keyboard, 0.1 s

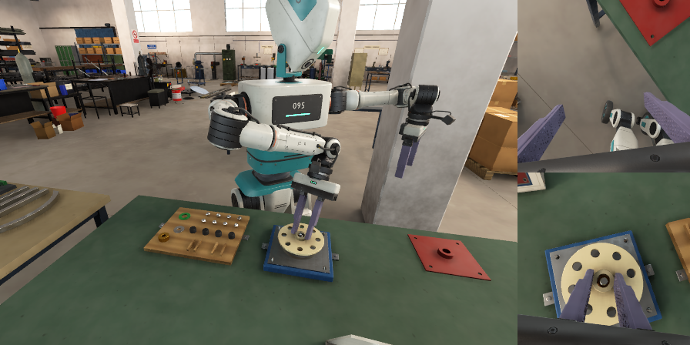R 129 472 579, -27 89 -37, -82 -1 57, 33. L 538 372 823, 0 100 0, -66 0 -75, 128. Base. Camera 539, 0 43 90, 100 -1 0

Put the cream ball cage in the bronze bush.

R> f2 x4
